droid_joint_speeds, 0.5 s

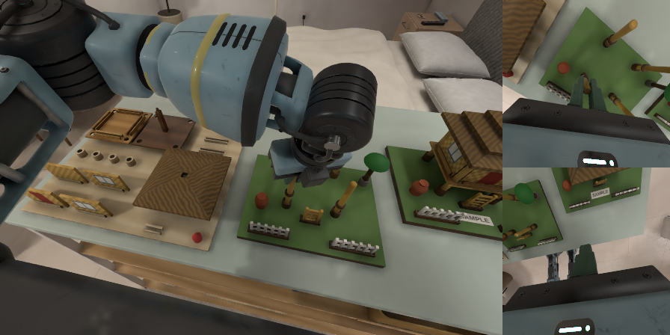R joints 13 130 27 111 128 -83 34, 421 -351 279, 0 -1 -100, -1 -100 1, 0. L joints 129 8 -97 103 -96 90 -62, 459 -14 123, 27 11 -96, 39 -92 0, 11. Torso joints 389. Base. Head 12 51. Camera 195 15 466, 61 13 -78, 20 -98 0

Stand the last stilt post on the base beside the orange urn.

[0.00, 0.00, 0.00, 0.00, 0.00, 0.00, 0.00, 1.00, -0.04, 0.00, -0.03, 0.00, -0.04, -0.03, 0.01, 1.00, 0.000, 0.000, 0.000, 0.000, 0.00, 0.00]
